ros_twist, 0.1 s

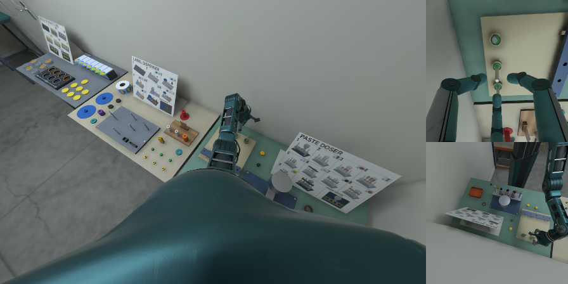R 587 -229 128, 0 0 -100, -32 95 0, 44, tips 0 -30 152, 26 15 152, -26 15 152. Base. Camera 96 -8 842, 49 -6 -87, -12 -99 0

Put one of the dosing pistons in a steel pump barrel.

twist: {linear: {x: 0.001, y: 0.000, z: -0.076}, angular: {x: 0.00, y: 0.00, z: 0.00}}
gripper: {position: 0.032}
thumb: {thumb_x: 0.000, thumb_y: 0.050, thumb_z: 0.000}
index: {index_x: -0.047, index_y: -0.023, index_z: 0.000}
middle: {middle_x: 0.046, middle_y: -0.024, middle_z: 0.000}
cmd_vel: {linear: {x: 0.000, y: 0.000}, angular: {z: 0.00}}
